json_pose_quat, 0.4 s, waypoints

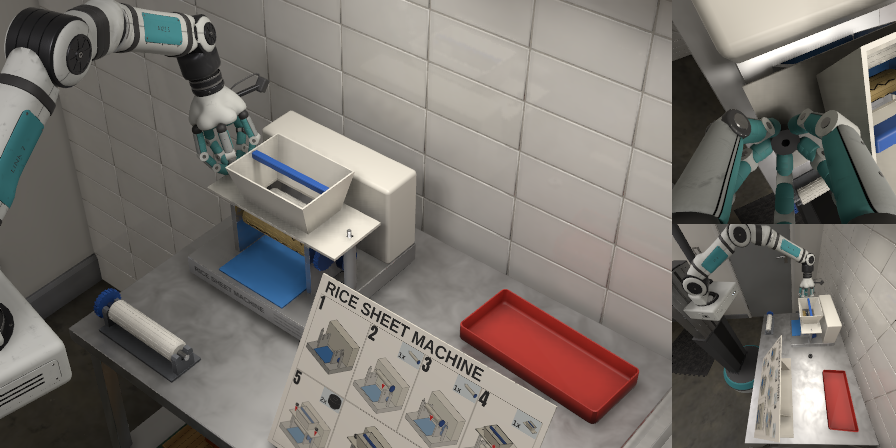R 672 233 195, 6 -30 -95, -90 -43 8, 25, tips 0 -19 146, 20 -7 147, 13 17 148, -11 17 146, -18 -6 145. Base. Camera -195 -1189 1438, 47 60 -65, 78 -63 -3
{"arm": {"position": [0.672, 0.233, 0.195], "rotation": [0.112, 0.840, -0.520, 0.106], "gripper": 0.025, "thumb": [0.000, -0.019, 0.146], "index": [0.020, -0.007, 0.147], "middle": [0.013, 0.017, 0.148], "ring": [-0.011, 0.017, 0.146], "little": [-0.018, -0.006, 0.145]}, "base": [0.000, 0.000, 0.000]}

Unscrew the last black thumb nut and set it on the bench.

{"arm": {"position": [0.670, 0.229, 0.190], "rotation": [0.120, 0.832, -0.531, 0.108], "gripper": 0.026, "thumb": [0.000, -0.021, 0.146], "index": [0.021, -0.007, 0.147], "middle": [0.013, 0.018, 0.148], "ring": [-0.012, 0.018, 0.146], "little": [-0.019, -0.006, 0.145]}, "base": [0.000, 0.000, -0.001]}
